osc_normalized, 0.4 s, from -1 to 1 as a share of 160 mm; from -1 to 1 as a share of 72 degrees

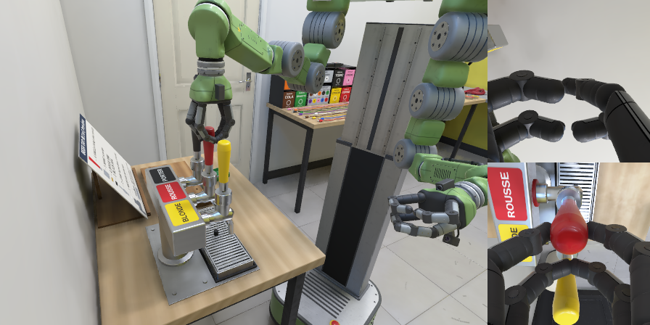R 616 -142 356, 0 0 -100, -97 24 0, 23, tips 19 -19 146, 18 20 146, -18 6 142, -18 -3 141. L 522 283 292, 92 -36 -16, 40 85 35, 0, tips 0 0 147, 18 -11 108, -18 -11 108, -18 11 108. Base. Camera 1010 351 605, -64 -62 -45, -71 70 4

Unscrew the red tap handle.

[-0.090, -0.025, 0.003, 0.003, 0.001, 0.702, 0.87, 0.000, 0.000, 0.000, 0.000, 0.000, 0.000, 0.000, 0.000, 0.000, 0.000, 0.000, 0.000, -0.002, 0.001, 0.001, 0.000, 0.000, 0.000, 1.00, 0.000, 0.000, 0.000, 0.000, 0.000, 0.000, 0.000, 0.000, 0.000, 0.000, 0.000, 0.000, 0.000, 0.000, 0.000]
